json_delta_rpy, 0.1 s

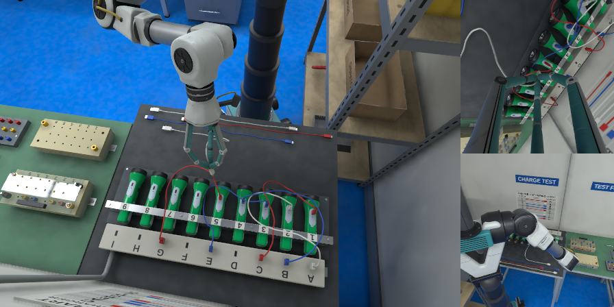R 398 -374 948, 39 -13 -91, 78 -49 40, 1, tips 0 -6 199, 7 3 200, -6 4 200. Base. Camera 668 -429 1594, -39 17 -91, 40 92 0

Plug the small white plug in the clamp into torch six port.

{"arm": {"position": {"x": 4.8, "y": -9.3, "z": -3.2}, "rotation": {"roll": -1.6, "pitch": 1.8, "yaw": 3.2}}}
